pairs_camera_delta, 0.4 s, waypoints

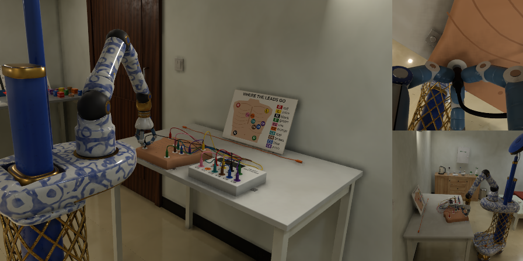R -257 74 1707, -2 96 28, 80 19 -58, 10, tips 0 -13 133, 12 7 133, -11 6 133. Base. Camera 614, 3 -96 -28

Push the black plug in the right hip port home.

position x=+0 y=+0 z=+0 grip=-10 thumb thumb_x=+0 thumb_y=+10 thumb_z=-7 index index_x=-13 index_y=-8 index_z=-10 middle middle_x=+11 middle_y=-7 middle_z=-9 | base forward=+0 left=+0 turn_left=+0.0
